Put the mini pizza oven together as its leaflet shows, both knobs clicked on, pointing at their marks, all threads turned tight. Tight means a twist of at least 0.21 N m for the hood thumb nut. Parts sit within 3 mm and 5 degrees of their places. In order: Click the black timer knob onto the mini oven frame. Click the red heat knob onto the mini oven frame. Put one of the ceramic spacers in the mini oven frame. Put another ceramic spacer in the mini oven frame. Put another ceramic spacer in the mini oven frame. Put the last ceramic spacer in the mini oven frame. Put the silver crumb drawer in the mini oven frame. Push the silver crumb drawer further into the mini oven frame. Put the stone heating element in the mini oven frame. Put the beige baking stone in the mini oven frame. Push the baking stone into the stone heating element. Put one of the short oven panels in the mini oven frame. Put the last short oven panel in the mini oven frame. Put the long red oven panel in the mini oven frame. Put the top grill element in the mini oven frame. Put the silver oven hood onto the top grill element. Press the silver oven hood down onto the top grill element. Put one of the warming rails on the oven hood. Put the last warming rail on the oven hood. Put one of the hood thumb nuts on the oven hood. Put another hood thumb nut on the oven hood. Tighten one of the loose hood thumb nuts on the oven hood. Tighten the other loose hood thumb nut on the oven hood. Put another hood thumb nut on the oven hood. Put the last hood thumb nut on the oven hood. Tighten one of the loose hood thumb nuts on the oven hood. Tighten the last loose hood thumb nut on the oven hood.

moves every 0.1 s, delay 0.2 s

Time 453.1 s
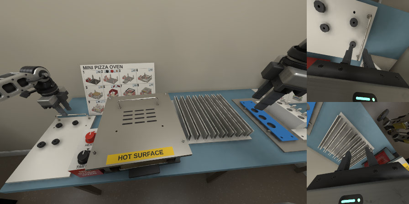C542 R587558315499600509454507412043e630530258 L390603346500600500493500600030e389541274 E492542

L495507505
L493514508
L492518508
L495519506
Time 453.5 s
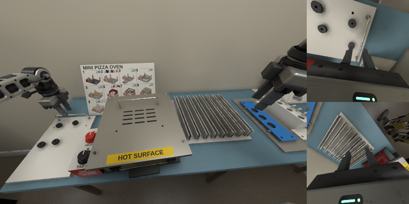C542 R587558315499600509454507412043e630530258 L388606348500600500492500600030e391542277 E492542

L497518503
L499513501
L500507500
hold
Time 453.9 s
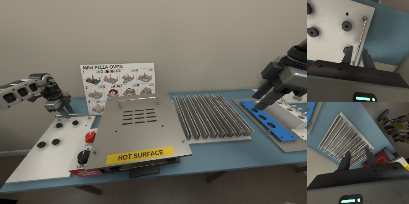C542 R587558315499600509454507412043e630530258 L386613350500600500492500600030e394546279 E492542

hold
L500500500500500500470
hold
hold
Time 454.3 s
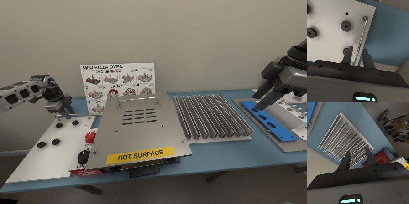C542 R587558315499600509454507412043e630530258 L386614350500600500492500600005e394546279 E492542

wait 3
L500496500
L501490500
L504480498
L510472496
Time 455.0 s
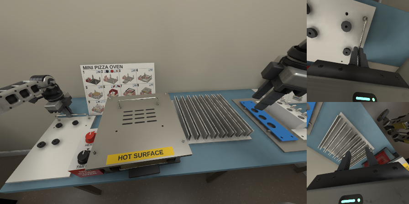C542 R587558315499600509454507412043e630530258 L387613350500600500492500600005e394545279 E492542

L520465492
L530463488
L537461485500499500500
L540460484
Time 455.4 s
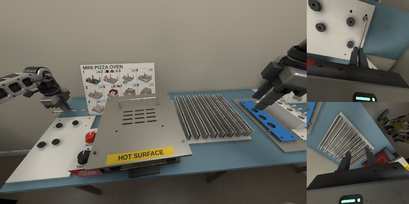C542 R587558315499600509454507412043e630530258 L393600348500600500493500600005e389539275 E492542

L540461484
L539462485
L539461485499499499500
L539461485
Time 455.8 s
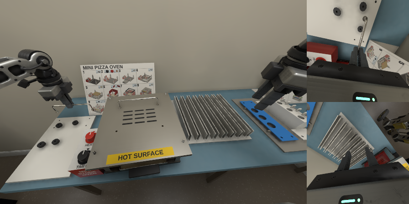C542 R587558315499600509454507412043e630530258 L409583341499600500492500600005e386534272 E492542

L540462485
L540464485
L542471484e509482509
L544479482500499499500e510481509
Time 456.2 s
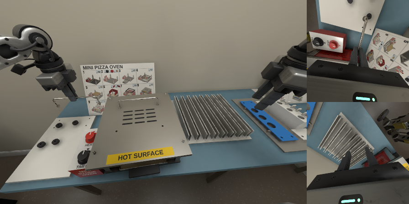C542 R587558315499600509454507412043e630530258 L426567334500600500491500600005e389528275 E492542

L548491481e512486511
L551500480
L552506480
L552507480500499500500
